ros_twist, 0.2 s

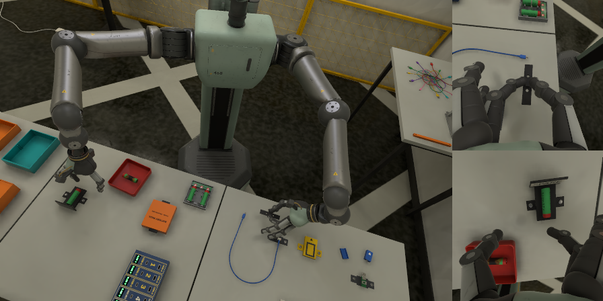R 532 -531 78, 17 -11 -98, -38 -93 4, 76, tips 0 -53 145, 23 103 129, 0 41 143, -23 103 129. L 651 147 74, -25 -67 -70, -94 33 1, 3, tips 0 12 145, 23 -78 145, 0 -9 147, -23 -78 145. Base. Camera 975 -137 969, -56 11 -82, 5 99 11

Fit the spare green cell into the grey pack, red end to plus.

right_twist: {linear: {x: 0.076, y: -0.146, z: -0.009}, angular: {x: 0.09, y: 0.36, z: 0.04}}
right_gripper: {position: 0.060}
right_thumb: {thumb_x: 0.000, thumb_y: 0.023, thumb_z: -0.006}
right_index: {index_x: 0.000, index_y: 0.000, index_z: 0.000}
right_middle: {middle_x: 0.000, middle_y: -0.033, middle_z: -0.036}
right_ring: {ring_x: 0.000, ring_y: 0.000, ring_z: 0.000}
left_twist: {linear: {x: 0.000, y: 0.000, z: 0.000}, angular: {x: 0.00, y: 0.00, z: 0.00}}
left_gripper: {position: 0.000}
left_thumb: {thumb_x: 0.000, thumb_y: 0.000, thumb_z: 0.000}
left_index: {index_x: 0.000, index_y: 0.000, index_z: 0.000}
left_middle: {middle_x: 0.000, middle_y: 0.000, middle_z: 0.000}
left_ring: {ring_x: 0.000, ring_y: 0.000, ring_z: 0.000}
cmd_vel: {linear: {x: 0.000, y: 0.000}, angular: {z: 0.00}}
